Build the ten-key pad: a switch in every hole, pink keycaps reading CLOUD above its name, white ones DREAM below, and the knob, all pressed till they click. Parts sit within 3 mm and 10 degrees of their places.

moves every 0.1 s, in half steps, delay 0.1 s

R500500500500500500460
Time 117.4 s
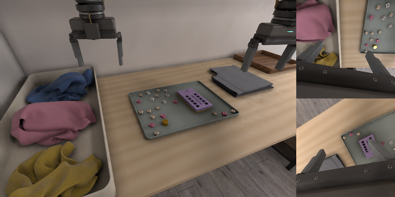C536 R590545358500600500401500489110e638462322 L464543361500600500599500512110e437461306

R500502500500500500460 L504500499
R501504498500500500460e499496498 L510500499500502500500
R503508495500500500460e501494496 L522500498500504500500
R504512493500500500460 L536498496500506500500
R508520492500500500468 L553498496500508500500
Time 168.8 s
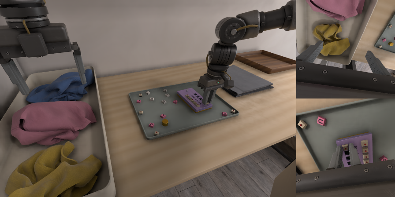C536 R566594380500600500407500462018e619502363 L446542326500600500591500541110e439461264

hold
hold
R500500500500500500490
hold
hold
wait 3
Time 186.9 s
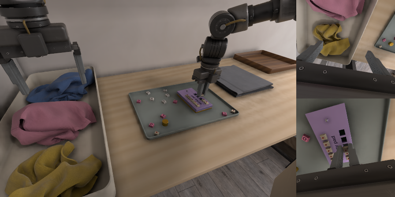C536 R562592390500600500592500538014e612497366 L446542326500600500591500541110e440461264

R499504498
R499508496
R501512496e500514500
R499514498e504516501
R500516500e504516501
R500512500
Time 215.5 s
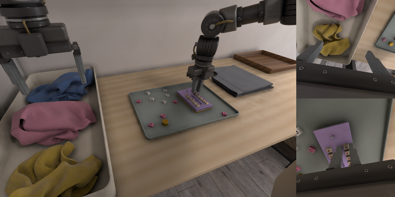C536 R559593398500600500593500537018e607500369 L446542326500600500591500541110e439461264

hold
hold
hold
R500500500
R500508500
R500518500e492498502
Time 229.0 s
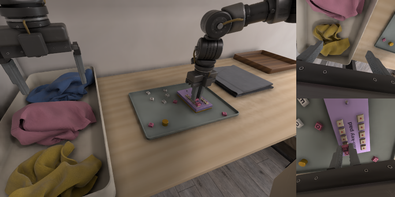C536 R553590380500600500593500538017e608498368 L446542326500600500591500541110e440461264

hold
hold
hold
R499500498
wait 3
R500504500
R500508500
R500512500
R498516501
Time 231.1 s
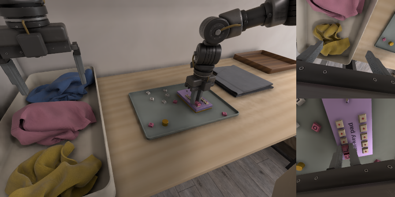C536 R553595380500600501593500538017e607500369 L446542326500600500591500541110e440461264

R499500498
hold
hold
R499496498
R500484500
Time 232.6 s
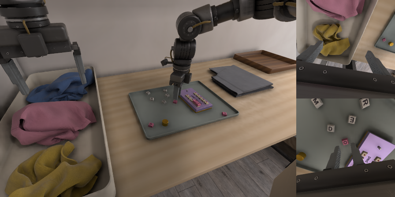C536 R534593388501600499548500588027e587497375 L446542326500600500591500541110e440461264

R498506501501494502500
hold
hold
hold
R500514500
R500528500500502500500
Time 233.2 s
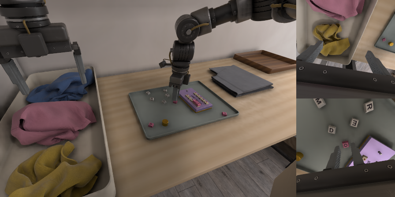C536 R533595388500600500544500590027e585498375 L446542326500600500591500541110e440461264

R502532499
R500524500
R500512500
hold
hold
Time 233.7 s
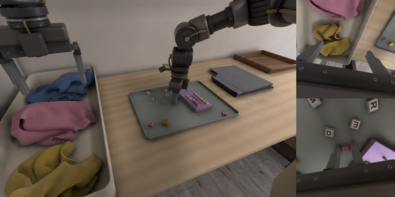C536 R533601389500600500544500590027e584501375 L446542326500600500591500541110e440461264

R499500498500500500473
hold
R500502500
hold
hold
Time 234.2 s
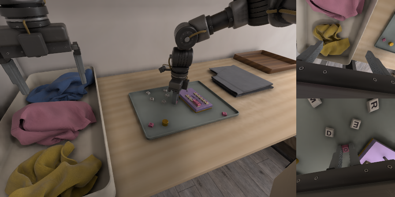C536 R533601388500600500544500590017e584501375 L446542326500600500591500541110e440461264

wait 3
R502486499500504500500
R504470499500510500500
R513456496500526500500
R525452493500544500500
R547456489499558498500
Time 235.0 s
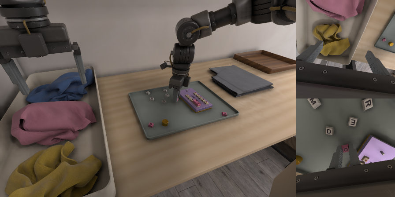C536 R534596388500600500551500586017e587499375 L446542326500600500591500541110e440461264

R561466487499564498500e564488484
R565480486500560500500e567496481
R559492488500554500500e557500482
R543504490500542500500e542506486
R527512492499530498500e525510493
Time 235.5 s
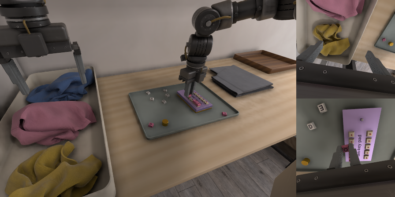C536 R548589385500600500587500550017e602497371 L446542326500600500591500541110e440461264

R512510497
R502504499500504500500
R500500500
hold
hold
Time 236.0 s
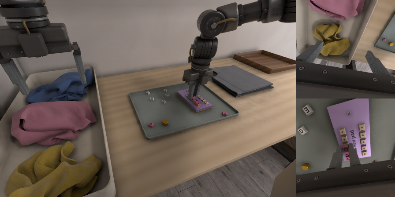C536 R551590384500600500593500538017e605498370 L446542326500600500591500541110e439461264

hold
R499504498
R499508498
R499514498
R500516500
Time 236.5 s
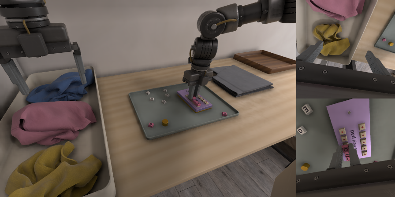C536 R551591384500600500592500538017e605499370 L446542326500600500591500541110e439461264

R500516500
R500516500
R499518498
R499524498
R501526498
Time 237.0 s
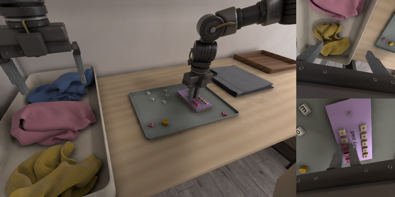C536 R551594384500600501592499538017e604500370 L446542326500600500591500541110e439461264

hold
hold
hold
R499510498
R499502498498500501512
R499500498
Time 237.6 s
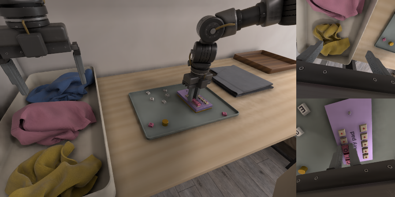C536 R551594384500600501592500538017e604500370 L446542326500600500591500541110e439461264

hold
hold
R500494500
R500482500500502500500
R506470498500504500500
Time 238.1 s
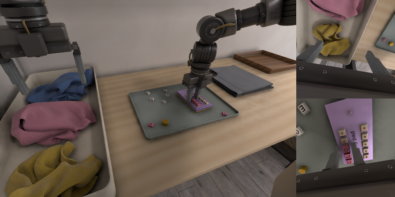C536 R551594384500600500592500538029e605500370 L446542326500600500591500541110e439461264

R525466487500512500500
R551470473500522500500
R572482461500530500500
R584494458500534500500
R588502457498536499500
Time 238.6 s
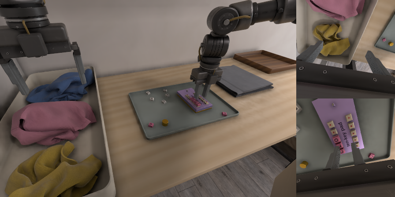C536 R560588380500600501597500525029e615500365 L446542326500600500591500541110e439461264

R585510455498534499500
R574520460500530500500
R563528466500528500500
R542528478500522500500
R523528487499516498500
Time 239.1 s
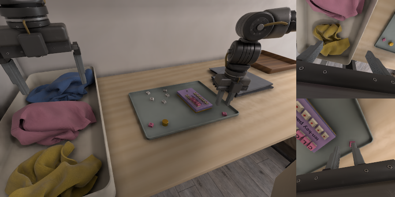C536 R580591370500600500600500497029e634506352 L446542326500600500591500541110e439461264

R509518495
hold
R500500500
hold
hold
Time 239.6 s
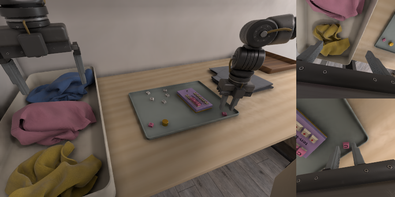C536 R583595368500600500599500490029e636506350 L446542326500600500591500541110e439461264

R500514500
R500528500
R499532498
R500524500
R500512500
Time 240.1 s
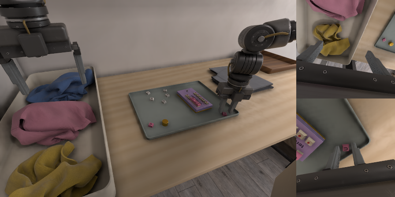C536 R583599368501600500600499490029e635507351 L446542326500600500591500541110e439461264

hold
R499500498
R499500498500500500471
hold
R500500500
hold
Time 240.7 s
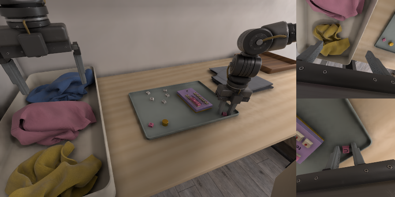C536 R583601368500600500600500490024e635507351 L446542326500600500591500541110e439461264

hold
hold
hold
hold
R500482500
R495464504500496500500
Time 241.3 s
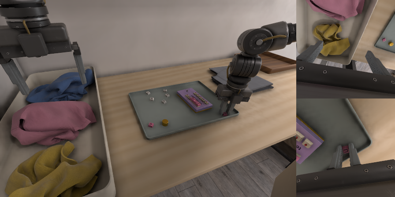C536 R583601368500600500600500490017e635507351 L446542326500600500591500541110e439461264

R479448512500486500500
R460442526500476500500
R435450541500470500500
R415466553500468500500
R407484560500466500500
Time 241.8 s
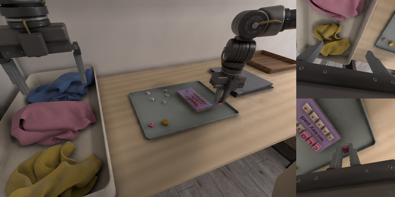C536 R574588374500600500600500507017e630504355 L446542326500600500591500541110e439461264

R407494560500466500500e404474556
R414502555500468500500
R426504548502472499500
R447512534501480502500
R466518520501486502500
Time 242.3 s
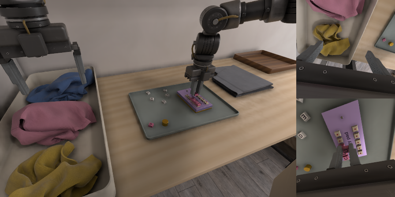C536 R552588388501600500594499534017e607499369 L446542326500600500591500541110e440461264

R486514508
hold
R500500500
hold
hold
R499504498
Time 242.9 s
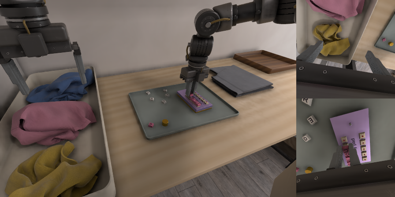C536 R549590390500600500593500537017e602500371 L446542326500600500591500541110e440461264

R499508498
R499512498
R500514500
R500516500
R500518500
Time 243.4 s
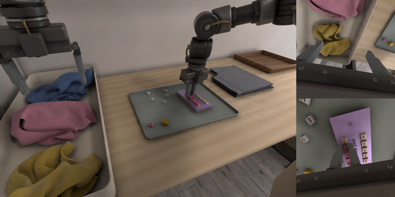C536 R549593390500600500593500537017e602501371 L446542326500600500591500541110e440461264

R499518498
R500524500
hold
hold
hold
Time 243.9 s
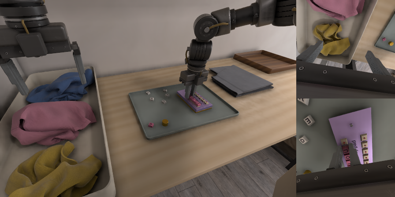C536 R549594390500600501593500538018e601501371 L446542326500600500591500541110e440461264

hold
hold
R500510500
R500502500500500500511
R500500500
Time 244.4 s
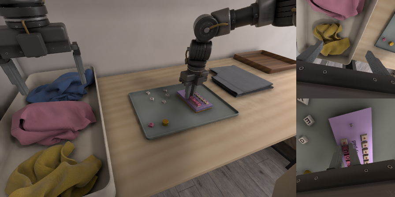C536 R549594390500600500593500538017e601501371 L446542326500600500591500541110e440461264

hold
hold
R499494498
R497480497500506500500
R492468494500514500500
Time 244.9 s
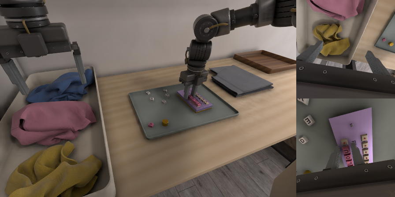C536 R549594390500600501593500538028e602501371 L446542326500600500591500541110e440461264

R478464479498538501500
R461472463498562501500e475484507
R442480450500580500500e456476512
R435488446499590498500e444478516
R432494442500594500500e440488515
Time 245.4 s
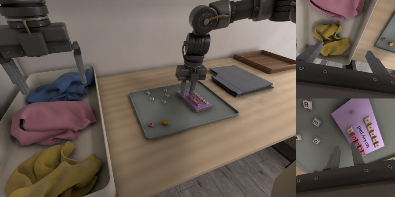C536 R542587383500600500600500500028e598498372 L446542326500600500591500541110e440461264

R431498440498596501500e433496513
R433500440498596501500e430498511
R431500440498596501500e419486508
R429500441500596500500e417484507
R431502440500596500500e416492503
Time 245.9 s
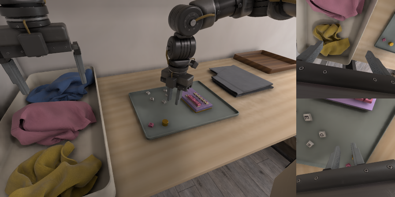C536 R525586369500600500568500427028e580495375 L446542326500600500591500541110e440461264

R431506440500598500500e419506502
R436514443498594501500e420514498
R444524449498586501500e428520495
R454530461500574500500
R470532473500558500500
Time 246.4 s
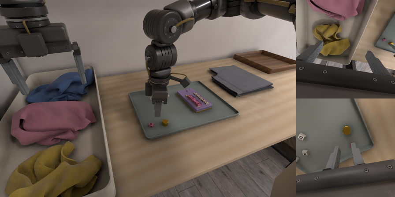C536 R508589354500600500494500400028e559496375 L446542326500600500591500541110e440461264

R484528486501542502500
R495518495501524502500
hold
hold
hold
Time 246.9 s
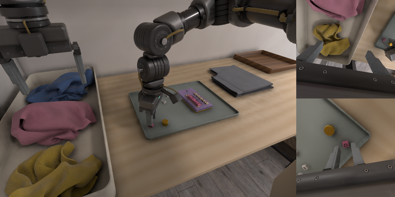C536 R504595351500600500463500407028e553501375 L446542326500600500591500541110e440461264

hold
hold
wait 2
R500498500
hold
hold
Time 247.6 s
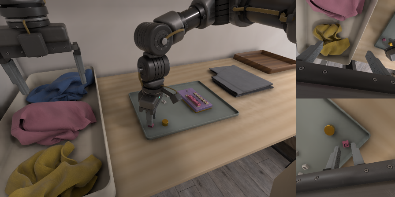C536 R504595351500600500463500407028e554501375 L446542326500600500591500541110e440461264

hold
R502516499
R502530499
R502532499
R500524500
R500512500
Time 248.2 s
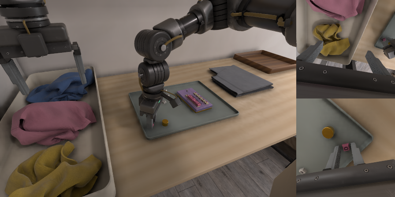C536 R504600351500600500463500407028e553504375 L446542326500600500591500541110e440461264

hold
R499500498
R499500498500500500472
hold
R500500500
hold
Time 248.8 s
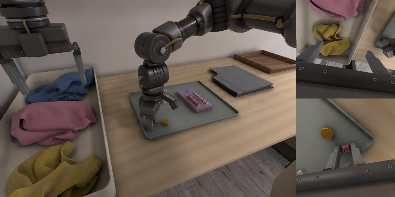C536 R504601351500600500463500407020e553505375 L446542326500600500591500541110e440461264

hold
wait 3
R501482502500494500500
R503464503500482500500
R514448513500460500500
R525444524500438500500e538452504
